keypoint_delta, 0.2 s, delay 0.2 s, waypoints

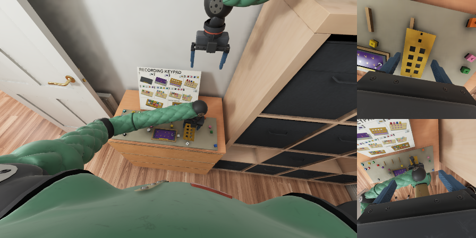R 118 343 494, 0 100 0, 100 0 -10, 110. L 79 751 423, -13 99 3, 98 13 -14, 80. Camera 803, 0 84 54, 100 0 0

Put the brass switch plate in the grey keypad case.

R500500501500501499500501499 L497509501
